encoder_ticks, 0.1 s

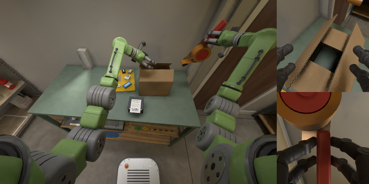R joints 34 46 24 71 76 -101 -68, 735 -432 1328, 90 23 -37, -11 94 32, 16, tips 19 -15 146, 18 17 146, -18 15 146, -18 -17 146. L joints -10 38 51 20 68 -92 66, 734 -80 1171, 34 -70 -62, -90 -44 0, 100, tips 19 58 146, 18 -58 147, -18 -58 147, -18 58 147. Torso joints 771. Base. Head 0 52. Camera 112 -3 1610, 61 0 -79, 0 -100 0
2438,2568,2316,2855,2909,900,1277,16,19,-15,146,18,17,146,-18,15,146,-18,-17,146,1935,2485,2632,2276,2823,1000,2799,100,19,58,146,18,-58,147,-18,-58,147,-18,58,147,771,0,0,2048,2047,2640

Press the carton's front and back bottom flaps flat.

2441,2570,2314,2852,2911,901,1275,1,19,11,133,18,-15,129,-18,-17,129,-18,16,128,1934,2483,2630,2278,2820,1005,2796,100,19,58,147,18,-58,147,-18,-58,147,-18,58,147,771,0,0,2048,2045,2640
